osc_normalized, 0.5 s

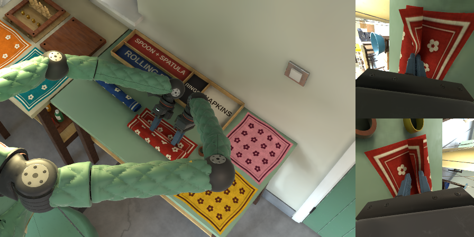R 594 -460 34, -64 19 -75, -72 20 67, 21. L 614 -341 27, -68 19 -71, 69 -19 -70, 2. Base. Camera -161 -813 1809, 43 19 -88, 42 -91 0

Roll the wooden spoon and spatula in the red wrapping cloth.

[0.014, 0.012, 0.140, -0.034, -0.284, -0.014, 0.32, 0.000, 0.000, 0.000, 0.000, 0.000, 0.000, 1.00, 0.000, 0.000, 0.000]
